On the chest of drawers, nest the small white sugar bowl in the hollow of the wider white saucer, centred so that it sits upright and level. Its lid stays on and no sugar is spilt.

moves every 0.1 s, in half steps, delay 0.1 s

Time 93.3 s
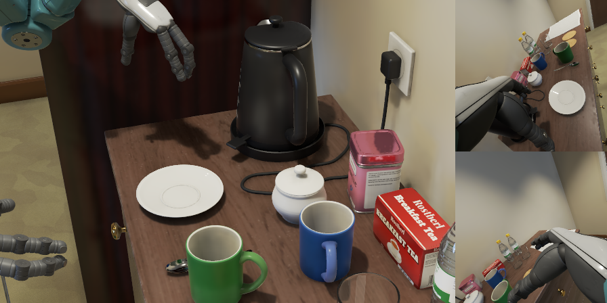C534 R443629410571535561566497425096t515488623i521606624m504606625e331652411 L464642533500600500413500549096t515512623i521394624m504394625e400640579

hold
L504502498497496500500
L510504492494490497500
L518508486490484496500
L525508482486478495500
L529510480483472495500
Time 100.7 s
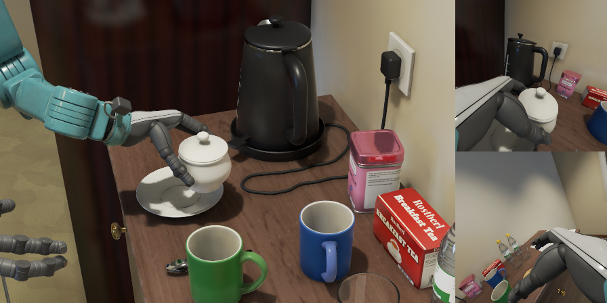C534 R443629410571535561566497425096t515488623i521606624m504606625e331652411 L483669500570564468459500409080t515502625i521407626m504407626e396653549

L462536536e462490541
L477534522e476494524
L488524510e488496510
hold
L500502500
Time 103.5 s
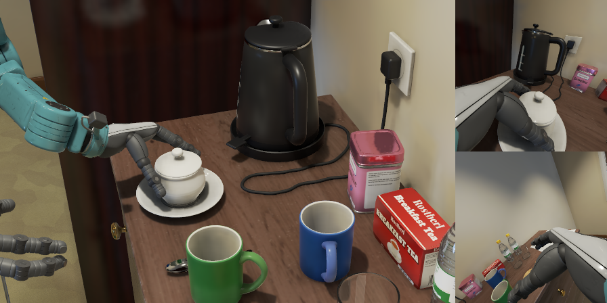C534 R443629410571535561566497425096t515488623i521606624m504606625e331652411 L473678508570564468459500409096t515511623i521395624m504394625e387651558

L500420500t500501500e515502495
L500412500e518502489
L500410500e525504482
L501412499e529504477
L501428499
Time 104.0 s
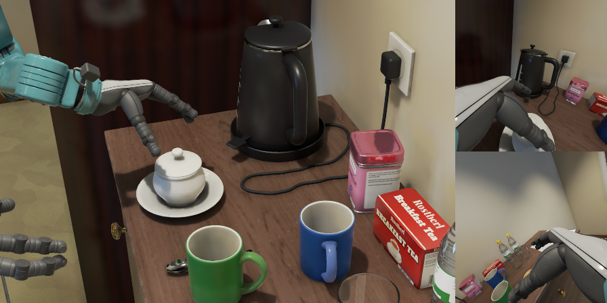C534 R443629410571535561566497425096t515488623i521606624m504606625e331652411 L473657508570564468459500409096t515513623i521395624m504393625e391652556

L500448500e512506473
L500474500e500506479
L500492500
hold
hold
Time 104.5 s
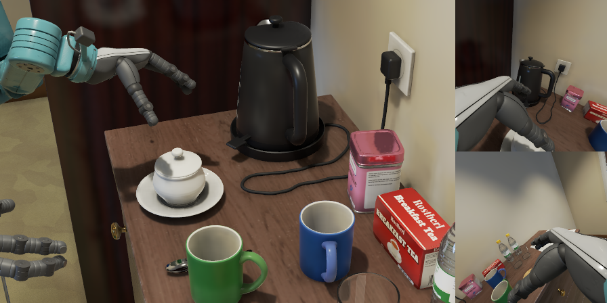C534 R443629410571535561566497425096t515488623i521606624m504606625e331652411 L473645508570564468459500409096t515512623i521395624m504393625e394653551

hold
hold
hold
hold
hold
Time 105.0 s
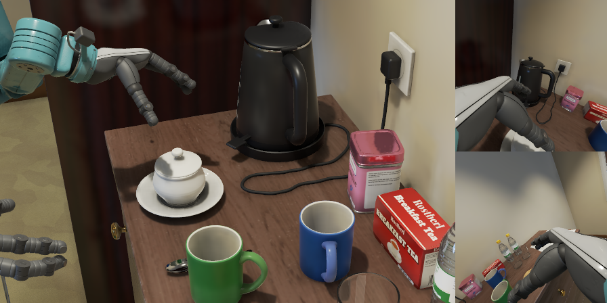C534 R443629410571535561566497425096t515488623i521606624m504606625e331652411 L473645508570564468459500409096t515512623i521395624m504393625e394653551

hold
hold
hold
hold
hold
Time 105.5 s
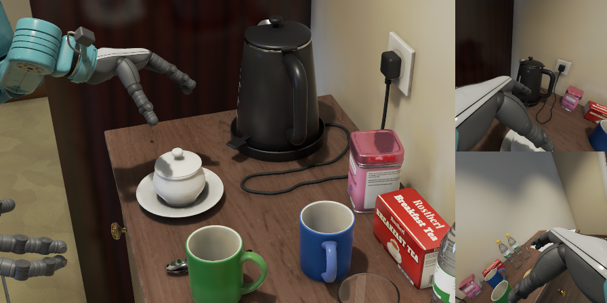C534 R443629410571535561566497425096t515488623i521606624m504606625e331652411 L473645508570564468459500409096t515512623i521395624m504393625e394653551

done
